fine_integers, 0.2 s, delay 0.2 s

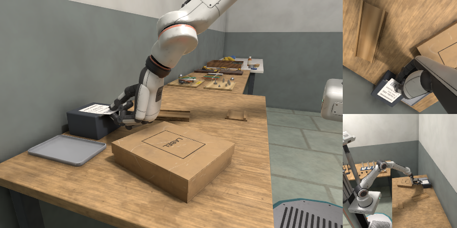R 690 485 80, 92 22 -34, -33 -8 -94, 0, tips 21 57 176, 34 74 178, 8 75 177, -14 57 90, -30 56 81. Base. Camera 202 903 283, 54 -78 -33, -82 -57 1
68993,48498,7958,-15827,12514,-8792,0,2136,5741,17603,3352,7436,17808,836,7535,17684,-1383,5682,8981,-2991,5594,8083,0,0,0

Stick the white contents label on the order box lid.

68957,48544,8013,-15846,12510,-8794,0,2240,7118,17143,3182,6722,17550,887,7036,17499,-1371,5779,8303,-2968,5770,7528,-4,7,0
